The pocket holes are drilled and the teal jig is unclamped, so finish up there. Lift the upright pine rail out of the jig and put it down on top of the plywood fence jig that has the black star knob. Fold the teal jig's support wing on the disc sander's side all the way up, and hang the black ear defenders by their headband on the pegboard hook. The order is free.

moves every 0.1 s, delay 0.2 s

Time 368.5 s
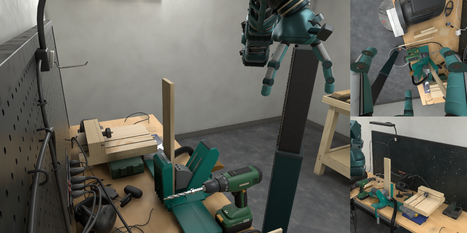C523 R566542396500600500407500538148t500416653i573542653m427542653e566514460

hold
R500501499
R498504495498500501500e499507497
R495510489495500502500e497518492
R491518483493500503500e496529490
R489523478491500504500
R488525477489500504500
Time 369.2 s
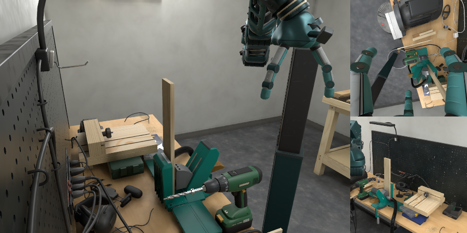C523 R565545393498600496407500538148t500416653i573542653m427542653e565517459

R488526479489500505500
R489524484490501505500
R492519489491501504500
R495513493494500503500
R497507497497500501500
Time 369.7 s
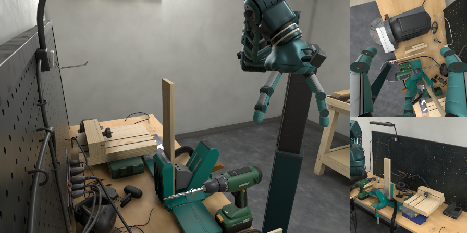C523 R559557382490597478408500538148t500416653i573542653m427542653e564536455

hold
hold
hold
R498507499497500503500
R496516499494500505500
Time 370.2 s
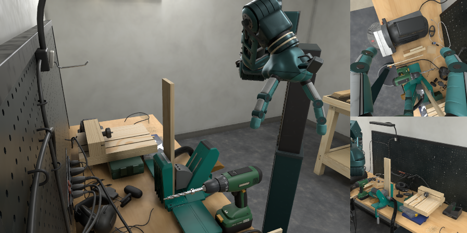C523 R558560381489596474408500538148t500416653i573542653m427542653e563543454

R493529501491500508500
R490537504488500511500
R488541510487499514500
R488540517486499515500
R488537526486499514500
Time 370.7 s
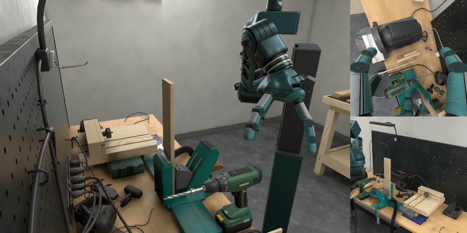C523 R554572381477589460408494539148t500416653i573542653m427542653e564563456

R487535534486500514500
R485531540486501514500
R483529543485501514500
R481527547485502513500
R479525549485503512500
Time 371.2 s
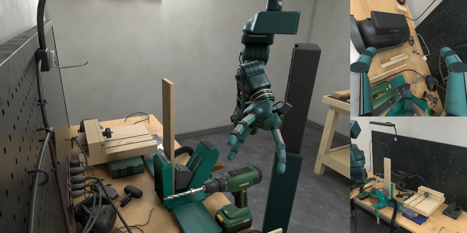C523 R547590397457567439411481541148t500416653i573542653m427542653e567599472

R477521550484505511500
R475518550484507510500
R475515550484509509500
R475512549485511508500
R475508548485512507500
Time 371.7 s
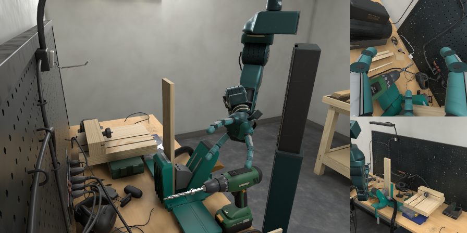C523 R534601422441538428419478554148t500416653i573542653m427542653e572625505

R474504548486514506500
R473500549487515505500
R472497549487516504500
R472495548488516503500
R474494546489516503500
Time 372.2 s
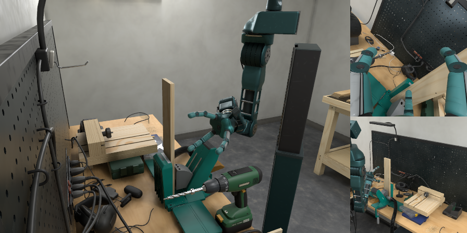C523 R522603444425516436434485574148t500416653i573542653m427542653e585632535

R478494542491515503500
R482495535493513502500
R488496525495509502500
R492497516497506501500
R496499508
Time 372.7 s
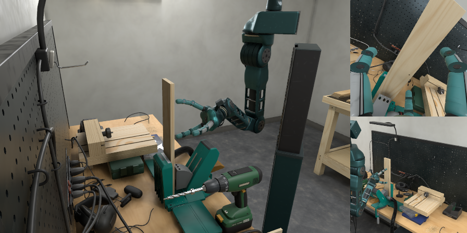C523 R508599469410501457457498590148t500416653i573542653m427542653e597631545

R498499502499502500500
hold
hold
R494500498t500503500i498499500m502499500
R486499495t500508500i493496500m507496500
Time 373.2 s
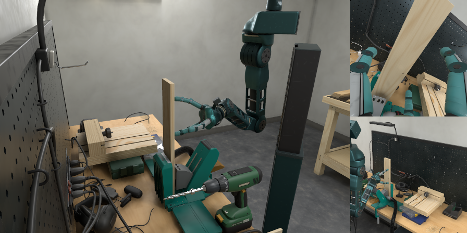C523 R506598472408500461461500592148t500416653i573542653m427542653e598631545

R478499492t500512500i490494500m510494500
R475499491501500500500t500511500i490494500m510494500
R478499493t500508500i491495500m509495500
R484499497t500505500i491495500m509495500
R490500500t500504500i490495500m509495500
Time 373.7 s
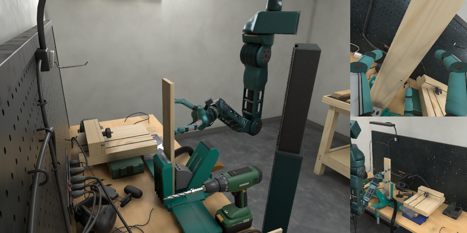C523 R497598469408499461461499592126t500429653i562536653m438536653e592632540

R495500502t500494500i491495500m509495500
R498500502t500492500i490495500m509495500
Ri490494500m510494500
Ri490494500m510494500
Rt500503500i500500499m501500500
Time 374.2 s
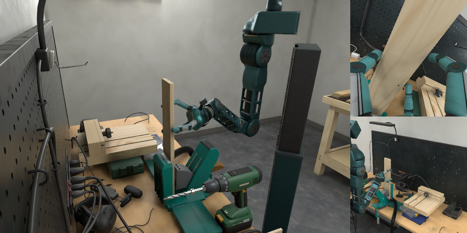C523 R494598469408500461461499592108t500425653i548528653m451528653e588632537

Rt500518501i492495499m508495499
Rt500510500i498499500m502499500
Rt500505499i496498500m504497499
Rt500514500i490494499m509495499
Rt500526499i476486494m523487494
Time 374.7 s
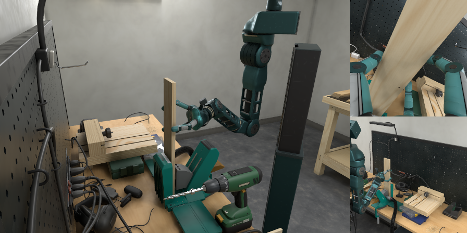C523 R494598469408500461461500592094t500431653i543525653m459524653e588632537

Rt500537497i464479487m534480487
Rt500538497i465480486m533481487
Ri473484489m527484489
Ri480487492m520487492
Ri481486492m519487492
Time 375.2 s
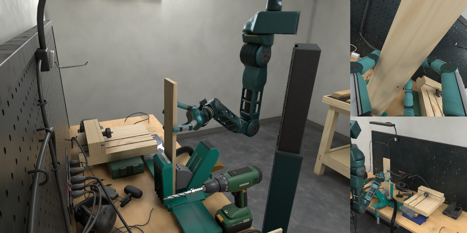C523 R494598469408500461461499592079t500428651i531518651m470518650e588632537

Ri481485492m519486492
Ri481485492m519485492
Ri482484491m518484492
Ri482483491m518483492
Ri482482491m517483491
Ri483481491m517482491
R500498500i483481491m516481491
R501490501i484481491m516481492
R501478501i484480491m515481492
R497463499501500498500i485480491m515480492
R492452496501500495500i485480491m514480492
R483447493502500492500i486480491m514480492
R475448491504500490500i486479492m513480492
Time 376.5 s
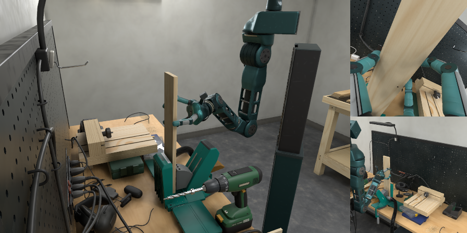C523 R493590468408501461461499592079t500428651i531518651m469518651e582632534

R471450493504501489500i487479492m513479492
R470454500502503487500i487479492m512479492
R472468517499507486500i488479492m512479492
R475484535496511486500i488478492m511479492
R478497544495513486500i489478492m511478493
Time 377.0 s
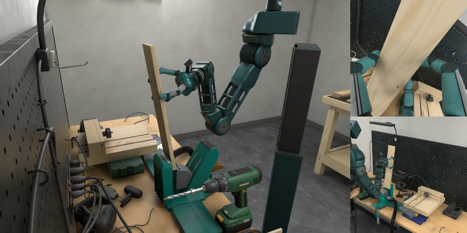C523 R481565465409520463462501593079t500428651i531518650m469518651e544617513

R479503545494513486500i489478493m510478493
R479509543494513486500i489478493m510478493
R479512542495514486500i490478493m510478493
R480515541495514486500i490478493m510478493
R482517540495514486500i490478493m510478493
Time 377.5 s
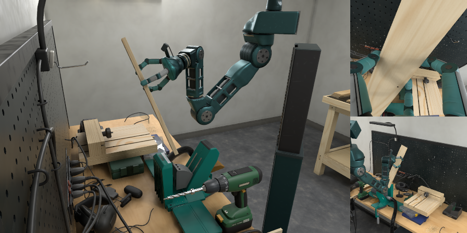C523 R469564486411541480485515598080t500428651i532518650m469518650e530608519

R483520541494514486500i489478493m510478493
R484521541494514486500i489478493m510478493
R484523541494513486500i489478493m510478493
R484524540494513486500i490478493m510478493
R485525539494513486500i490478493m510478493
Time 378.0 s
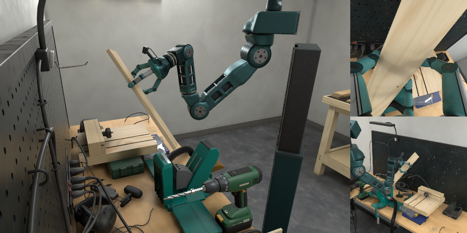C523 R459574508421561496514525596080t500428651i532518650m469518650e526606529

R486526539494514486500i490478493m510478493
R487527538494514486500i489478493m510478493
R487529538494513486500i490478493m510478493
R488530538494513486500i490478493m510478493
R489530538494513486500i490478493m510478493
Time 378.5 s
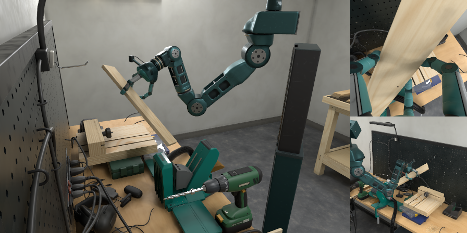C523 R452588528439579506543527586080t500428651i532518650m469518650e525606539

R490531537494514486500i490478493m510478493
R491533536494514487500i490478493m510478493
R492534534494513487500i490478493m510478493
R492534533494513487500i490478493m510478493
R493535532494514487500i490478493m510478493
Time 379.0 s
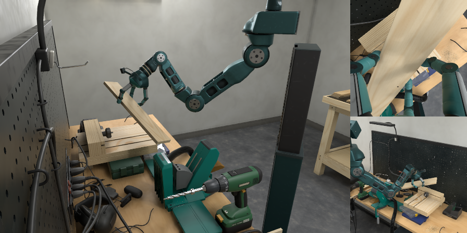C523 R446606548463593509568520570080t500428651i532518650m469518650e524604547

R494537530493514487500i490478493m510478493
R496538528493513487500i490478493m510478493
R497538525494513488500i490478493m510478493
R498537519496510490500i490478493m510478493
R500534513497508493500i490478493m510478493
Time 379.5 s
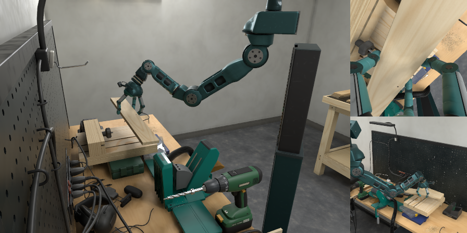C523 R443625564489599504587508549080t500428651i532518650m469518650e522599555

R500525506498504497500i490478494m510478493
R501517502i490478494m510478493
R501508500i490478494m510478493
Ri490478494m510478493
Ri490478494m510478493
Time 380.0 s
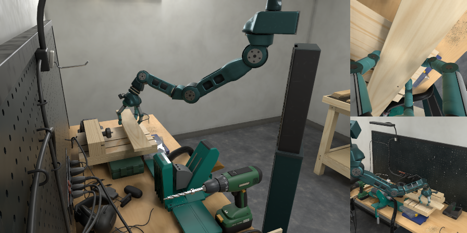C523 R443641570500600500592500539080t500428651i532518650m469518650e521597557

Ri490478494m510478493
R500500500499500500500i490478494m510478493
R500506499i490478494m510478493
R500512499i490478494m510478493
R500516499i490478494m510478493
